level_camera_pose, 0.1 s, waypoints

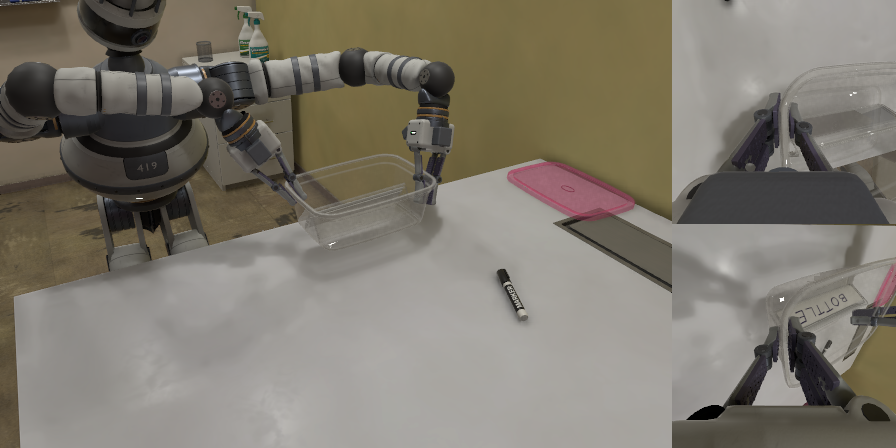R -85 489 946, 55 83 5, 77 -54 34, 10. L 174 520 994, -11 90 -42, -87 -29 -40, 8. Camera 625, 0 51 86, 100 0 0
R479622487555583505577446534010 L543630499489590458413471460008

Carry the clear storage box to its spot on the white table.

R492630492560580510572441536000 L557639504489590457414470460000
